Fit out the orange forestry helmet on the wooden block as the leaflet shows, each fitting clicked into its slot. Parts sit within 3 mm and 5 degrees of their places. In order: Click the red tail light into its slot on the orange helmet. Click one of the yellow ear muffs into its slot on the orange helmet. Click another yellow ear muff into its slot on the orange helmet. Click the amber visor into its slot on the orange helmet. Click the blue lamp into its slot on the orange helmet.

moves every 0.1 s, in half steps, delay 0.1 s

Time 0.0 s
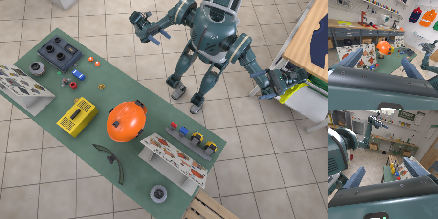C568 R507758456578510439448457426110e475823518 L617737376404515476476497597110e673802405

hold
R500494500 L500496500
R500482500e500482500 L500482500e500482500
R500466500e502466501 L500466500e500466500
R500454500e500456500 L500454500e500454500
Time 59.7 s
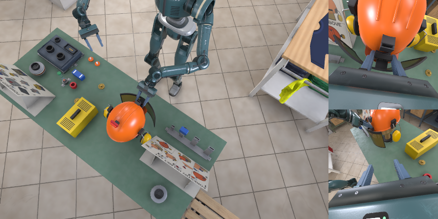C568 R404789461541560431414500448058e395754573 L474819384461573444417500556045e564789442

L497486497499502502500
hold
hold
hold
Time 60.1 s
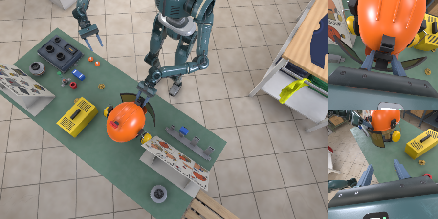C568 R404790461541560431414500448058e395754573 L474818383462574445418499557045e563788442

L500500500500500500500
hold
hold
hold
L500500500500500500500
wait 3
L500500500500500500523
hold
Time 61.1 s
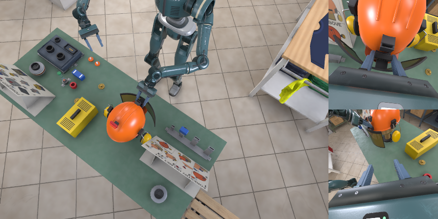C568 R404790461541560431414500448058e395754573 L474818383462574445418500557045e563788442

hold
hold
hold
hold
L501496503
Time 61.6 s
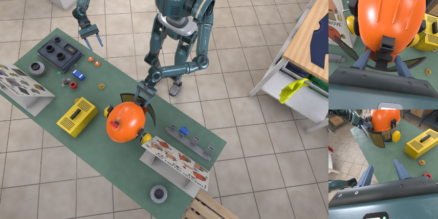C568 R404790461541560431414500448058e395754573 L474818383462574445418500557068e563788442

L508476513499500504500
L519456525
L532448530497504503500
L546454521497508501503
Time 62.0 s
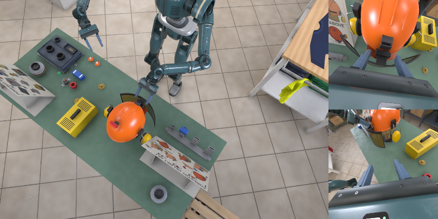C568 R404790461541560431414500448058e395754573 L477812387460573444418499557068e567787442

L567474495497518503500
L583494471494526504500
L592510457494526506500
L590522456494522506504
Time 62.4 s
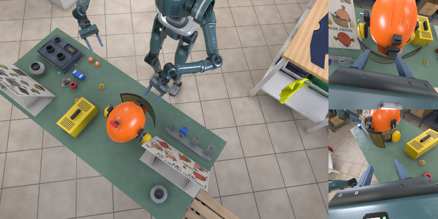C568 R404790461541560431414500448058e395754573 L492807385451570448427499568071e583785442

L589534453494516506500
L586540455493510508500
L586548457493504508500
L583550458494500506500
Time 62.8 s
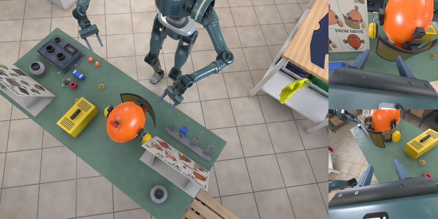C568 R404790461541560431414500448058e395754573 L511815375442565451435499576075e601783448

L584554456492494506500
L586556457492490506503
L585558459494486506500
L583558458493480508500
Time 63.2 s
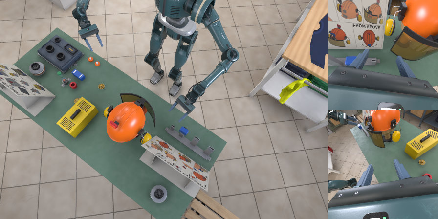C568 R404790461541560431414500448058e395754573 L529826366441559445431499573078e609784453

L580558461492478506500
L572550467492478504500
L557538474494482504500
L539528483497486503500
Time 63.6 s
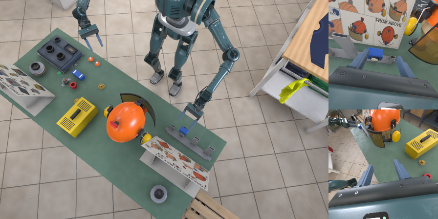C568 R404790461541560431414500448058e395754573 L546838358448553433421500561078e612786456

L518514491
hold
hold
L499502497500498500497
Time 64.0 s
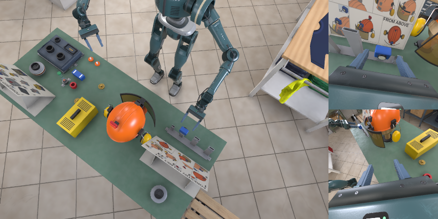C568 R404790461541560431414500448058e395754573 L549840356451552430418500558078e611788457

L492514491501498498497
L485528482
L479532474503500499500
L480528470
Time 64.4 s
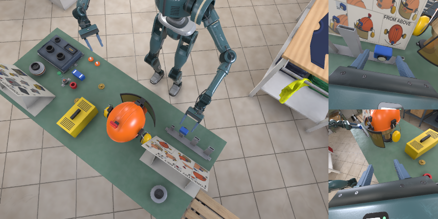C568 R404790461541560431414500449058e395754573 L547844354452553430418500557075e608790456

L482522471
L485518476
L488512486
hold
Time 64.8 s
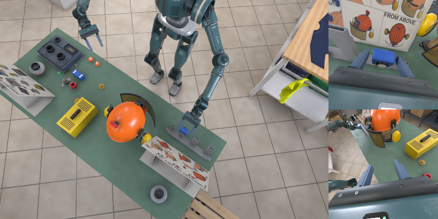C568 R404790461541560431414500449058e395754573 L543849348452554431418500557075e598795452

hold
L503498499500500500460
L503500499500500500460
L500500500500500500460
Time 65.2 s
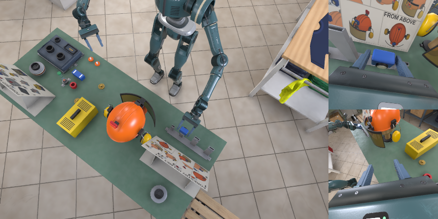C568 R404790461541560431414500448058e395754573 L543849348452554431418500557065e596796452

L500500500500500500460
L500500500500500500460
L500500500500500500490
L500500500500500500490
L500500500500500500490
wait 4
L500484500
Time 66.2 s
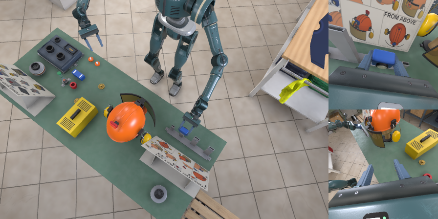C568 R404790461541560431414500448058e395754573 L543849348452554431418500557053e596796452

L500466500
L499452502
L496448505
L488446517501504498500
